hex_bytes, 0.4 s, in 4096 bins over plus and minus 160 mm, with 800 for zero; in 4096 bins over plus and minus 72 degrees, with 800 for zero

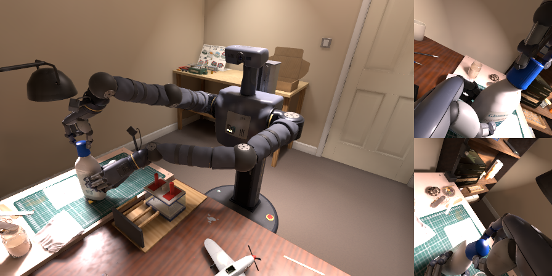R -389 367 629, 0 100 0, -98 0 19, 16, tips 15 25 124, 15 68 125, 7 45 63, -10 43 56, -22 42 51. L -375 488 626, -88 42 22, 24 0 97, 40, tips 16 -18 124, 20 -73 125, 4 -73 125, -12 -72 121, -28 -68 109. Base. Camera 593, 2 47 89, 100 -4 0

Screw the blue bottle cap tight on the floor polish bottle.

800800800800800800C5C7DF71C82A7E88D282B800800800800800800800800800800800800800800800BD18008008008008008007F47FE80C800800800800800800800800800
